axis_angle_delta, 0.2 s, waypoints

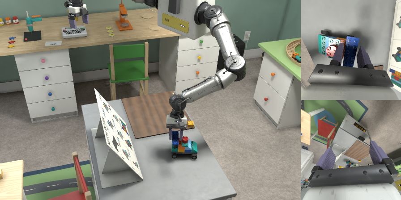R 526 -347 438, 6 10 -99, -97 -22 -8, 94. L 582 448 113, 30 25 -92, 66 -75 0, 39. Base. Camera 1530 1174 1206, -58 -55 -59, -69 72 1

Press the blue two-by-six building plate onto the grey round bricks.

right position: 0.0 0.0 0.0
left position: 0.1 0.1 1.4; rotation: 0.21 0.38 0.90 0.6
base: 0.0 0.0 0.0
